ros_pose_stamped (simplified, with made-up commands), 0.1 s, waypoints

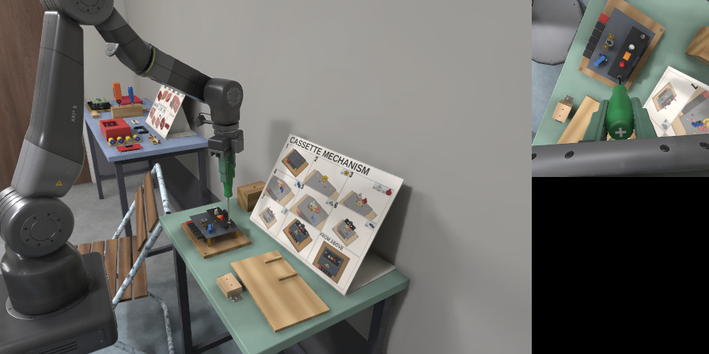R 515 96 214, 2 1 -100, 80 60 2, 27. Camera 165 -759 607, 44 80 -40, 88 -47 2
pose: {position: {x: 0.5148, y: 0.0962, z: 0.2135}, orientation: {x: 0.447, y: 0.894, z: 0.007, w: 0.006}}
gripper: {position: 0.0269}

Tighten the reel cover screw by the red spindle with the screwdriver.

pose: {position: {x: 0.5147, y: 0.0956, z: 0.2110}, orientation: {x: 0.802, y: 0.597, z: 0.004, w: 0.009}}
gripper: {position: 0.0158}
